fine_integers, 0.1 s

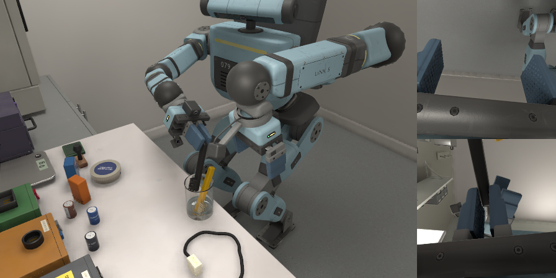R 662 375 190, 17 93 -32, -96 9 -26, 10. L 640 528 213, -23 2 -97, -18 -98 2, 94. Camera 1084 869 600, -57 -63 -53, -74 68 -2
66199,37519,19008,-14532,13282,7480,1043,64040,52805,21320,-31070,2913,3597,9359

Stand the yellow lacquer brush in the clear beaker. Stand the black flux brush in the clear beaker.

66365,37362,16108,-14607,13235,7551,0,64032,52798,21333,-31069,2907,3597,9359
